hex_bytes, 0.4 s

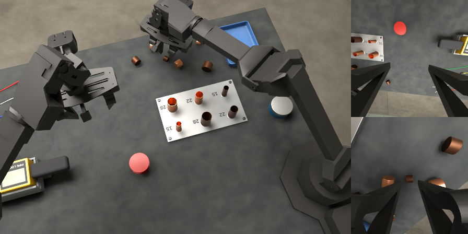R -27 818 520, 0 100 1, -85 -1 52, 29. L -179 621 255, 3 100 2, -95 4 -31, 66. Camera 859, 0 93 36, 100 0 0

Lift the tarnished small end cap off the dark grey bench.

7F27F48DF80A7F87ED8D1800800800800800800000
